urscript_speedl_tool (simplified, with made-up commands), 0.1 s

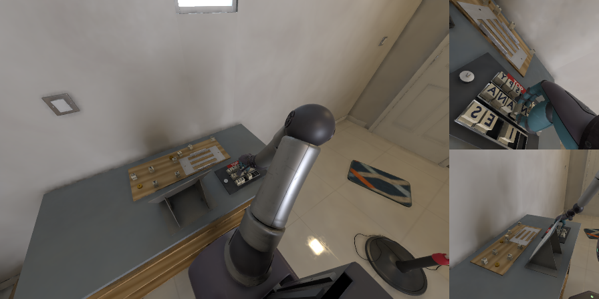R 123 711 565, 15 98 16, -51 -6 86, 18, tips 15 30 124, 24 62 126, 6 63 125, -10 43 56, -22 42 51. Base. Head -31 44. Camera 1517, 0 70 71, 100 0 0

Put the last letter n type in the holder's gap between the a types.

speedl(in_tool([0.004, -0.008, 0.014, 0.00, 0.00, 0.00]), a=5)
rq_move(248)
set_thumb([0.000, 0.000, 0.000])
set_index([0.000, 0.000, 0.000])
set_middle([0.000, 0.000, 0.000])
set_ring([0.000, 0.000, 0.000])
set_little([0.000, 0.000, 0.000])
set_base([0.000, 0.000, 0.00])
set_head([0.00, 0.00])
